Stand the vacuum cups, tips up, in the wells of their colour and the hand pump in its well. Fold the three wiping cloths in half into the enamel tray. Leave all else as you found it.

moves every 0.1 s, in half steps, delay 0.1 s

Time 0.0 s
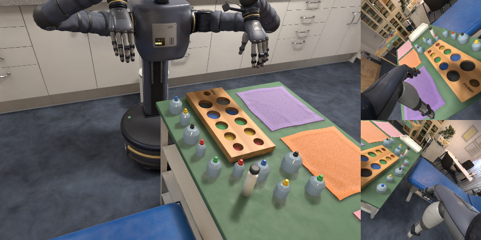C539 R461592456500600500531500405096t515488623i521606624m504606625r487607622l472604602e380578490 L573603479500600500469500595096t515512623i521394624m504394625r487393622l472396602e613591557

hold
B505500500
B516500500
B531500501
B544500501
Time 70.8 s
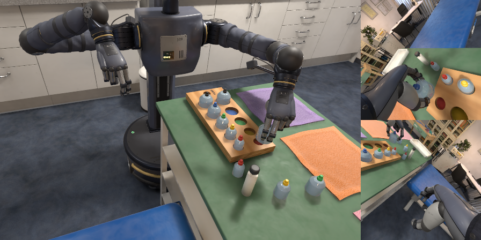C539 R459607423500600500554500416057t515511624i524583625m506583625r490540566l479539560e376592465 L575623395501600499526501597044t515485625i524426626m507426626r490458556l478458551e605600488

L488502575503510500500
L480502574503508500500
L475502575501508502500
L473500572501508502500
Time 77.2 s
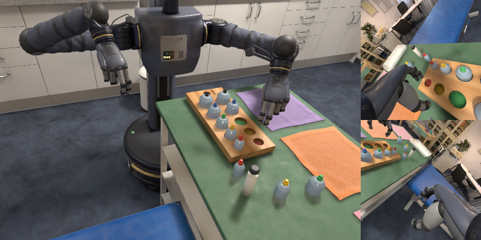C539 R459607423500600500554500416057t515511624i524583625m506583625r490540566l479539560e376592465 L578623412500600501522499598062t515492625i524415625m507415625r490460566l479461559e617603502

L539502433499486498500t501492500i499504500m499504500r500500499l500500499
L538502435499486498500t500497500i500502500m500502500r499500500l500501500
L535500442500486500500t500502500i500499500m500499500r500500501
L529498452499490498500r500500501l500500501
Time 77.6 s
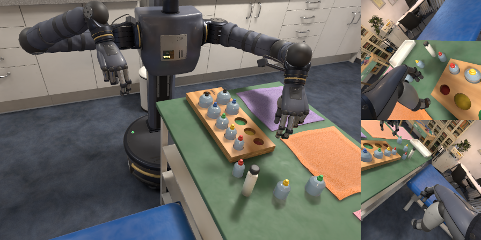C539 R459607423499600500554500416057t515511624i524583625m506583625r490540566l479539560e376592465 L587623397500600501510499599054t515487625i523418625m506418625r490460565l479461559e610600493

L522498463497492500500
L514500476497494500500
hold
hold
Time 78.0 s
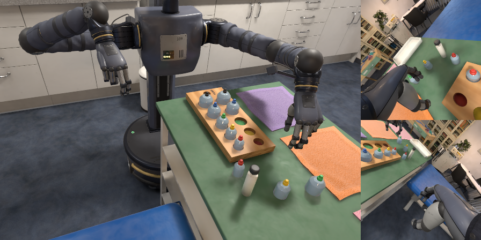C539 R459607423500600500554500416057t515511624i524583625m506583625r490540566l479539560e376592465 L592623388500600500504500600060t515490625i523416625m507416625r490460566l479461560e604599488

hold
L500500500
hold
L504500502 B500500499
R498500501 B500500497
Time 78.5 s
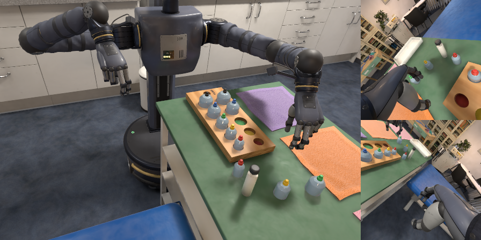C539 R459607423500600500554500416057t515511624i524583625m506583625r490540566l479539560e376592465 L592623388500600500504500600060t515490625i523416625m507416625r490460566l479461560e604599488

R494500502500502500500 L505500503500498500500 B500500494
R491500502 L507500505 B500500492
R490500503 L509500508500498500500 B500500490
R492500503500502500500 L516498510500498500500 B500500488
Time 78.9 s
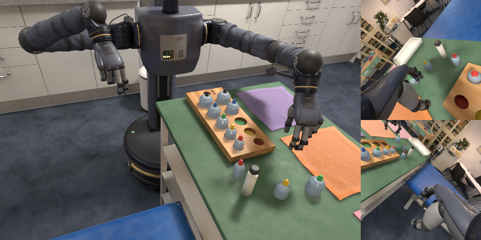C539 R456607423500600500552500415057t515511624i524583625m506583625r490540566l479539560e374592468 L591623387500600500504500600060t515490625i523416625m507416625r490460566l479461560e604599487

R494500502 L521500514500496500500 B500500486
R494498502500502500500 L525500516500496500500 B500500485
R492500503 L530500519500494500500 B500500484
R494500502500502500500 L533500522500494500500 B500500482
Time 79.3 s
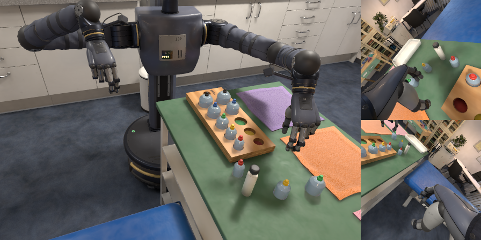C539 R449607425500600500548500412057t515511624i524583625m506583625r490540566l479539560e370593474 L589623386500600499506500600060t515490625i523416625m507416625r490460566l479461560e605600485

R494500502 L536500523503494500500 B500500480
R494500502 L537500524503494500500 B500500479
R494500502 L541498526500492500500e528496529 B500500479
R497498502500502500500 L545498528500492500500 B500500478
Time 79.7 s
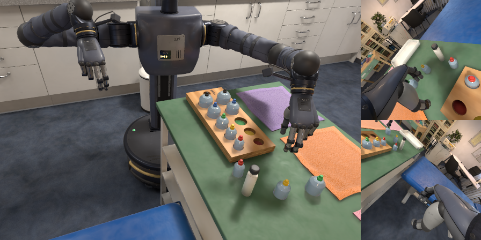C539 R441607428500600500542500409057t515511624i524583625m506583625r490540566l479539560e365593482 L587623385500600501507499600060t515490625i523416625m507416625r490460566l479461560e606601482

R498498501 L548498531500492500500 B500500477
R498498501 L548500531500492500500 B500500476
R497500502 L549502530500490500500 B500500477
R498500501 L550500532500490500500 B500500477
